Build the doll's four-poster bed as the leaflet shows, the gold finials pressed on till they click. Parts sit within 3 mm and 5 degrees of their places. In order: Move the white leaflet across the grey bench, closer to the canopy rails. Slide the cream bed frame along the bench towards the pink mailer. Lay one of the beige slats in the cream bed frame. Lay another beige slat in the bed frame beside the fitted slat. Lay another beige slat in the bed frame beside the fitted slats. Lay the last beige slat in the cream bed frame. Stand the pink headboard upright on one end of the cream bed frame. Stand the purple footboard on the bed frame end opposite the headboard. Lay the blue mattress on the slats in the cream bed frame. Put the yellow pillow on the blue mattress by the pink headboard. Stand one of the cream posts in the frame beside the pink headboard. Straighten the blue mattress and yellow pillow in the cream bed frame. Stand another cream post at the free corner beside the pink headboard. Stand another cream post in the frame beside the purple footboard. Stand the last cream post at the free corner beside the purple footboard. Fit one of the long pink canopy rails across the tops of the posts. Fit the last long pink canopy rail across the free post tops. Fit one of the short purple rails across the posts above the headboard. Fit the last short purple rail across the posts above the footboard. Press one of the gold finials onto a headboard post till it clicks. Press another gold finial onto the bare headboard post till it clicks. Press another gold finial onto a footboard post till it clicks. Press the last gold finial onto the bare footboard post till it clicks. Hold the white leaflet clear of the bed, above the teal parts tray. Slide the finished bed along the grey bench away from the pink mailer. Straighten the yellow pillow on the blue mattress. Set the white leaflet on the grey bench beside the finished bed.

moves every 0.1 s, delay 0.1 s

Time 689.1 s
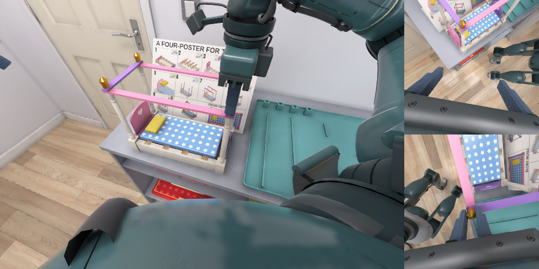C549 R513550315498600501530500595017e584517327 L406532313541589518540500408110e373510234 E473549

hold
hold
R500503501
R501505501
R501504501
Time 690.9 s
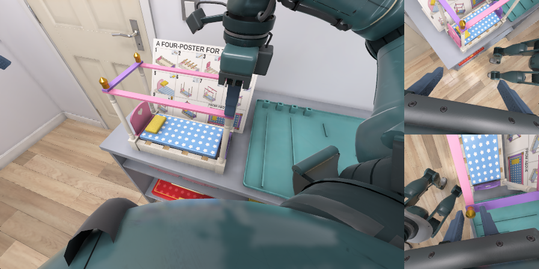C549 R513548315499600501530500595032e583516327 L406532313541589518540500408110e373510234 E473549

R500471500e496484498
R500474500e498482496
R500482500e500484495
R500491500
hold
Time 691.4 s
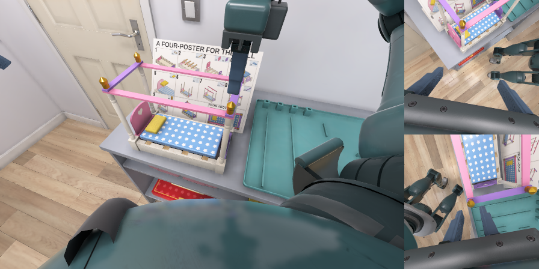C549 R513536315499600501530500595032e582510326 L406532313541589518540500408110e373510234 E473549

R500500500
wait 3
B498499505
B494495519
B488490537
B484485552
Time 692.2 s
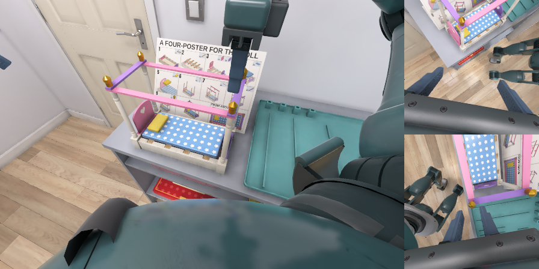C549 R513536315499600500530500595032e582509325 L406532313541589518540500408110e373510234 E473549

B481483559
B481483559
B484486551
B489490536
B495495517
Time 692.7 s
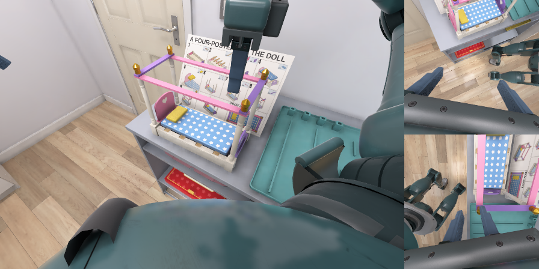C549 R513536315499600501530500595032e582509326 L406532313541589518540500408110e373510234 E473549

hold
hold
hold
hold
hold
hold
